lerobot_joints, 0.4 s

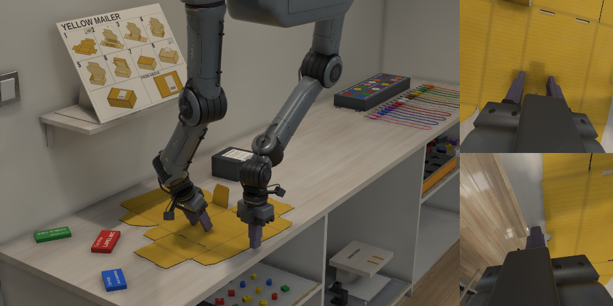R joints 7 5 -92 59 -11 -53 9, 81 28 25, 0 0 -100, 100 4 0, 0. L joints 1 -3 -9 44 -31 -36 -61, 287 39 20, 0 -47 -88, -100 0 0, 46. Torso joints 718. Base. Camera -1129 1363 969, 65 -67 -35, -72 -70 -1
{"right_j1.pos": 6.8, "right_j2.pos": 4.8, "right_j3.pos": -92.3, "right_j4.pos": 58.5, "right_j5.pos": -11.1, "right_j6.pos": -53.1, "right_j7.pos": 8.6, "right_grip.pos": 0, "left_j1.pos": 0.5, "left_j2.pos": -3.0, "left_j3.pos": -8.7, "left_j4.pos": 43.6, "left_j5.pos": -31.2, "left_j6.pos": -35.6, "left_j7.pos": -60.9, "left_grip.pos": 49, "t1.pos": 717.8, "forward.pos": 0.0, "left.pos": 0.0, "turn_left.pos": 0.0}

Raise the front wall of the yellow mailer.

{"right_j1.pos": 6.4, "right_j2.pos": 2.8, "right_j3.pos": -91.4, "right_j4.pos": 54.0, "right_j5.pos": -9.9, "right_j6.pos": -50.6, "right_j7.pos": 9.3, "right_grip.pos": 0, "left_j1.pos": 0.9, "left_j2.pos": -3.1, "left_j3.pos": -9.0, "left_j4.pos": 42.0, "left_j5.pos": -30.4, "left_j6.pos": -34.6, "left_j7.pos": -61.6, "left_grip.pos": 49, "t1.pos": 717.0, "forward.pos": -0.1, "left.pos": -0.1, "turn_left.pos": 0.0}
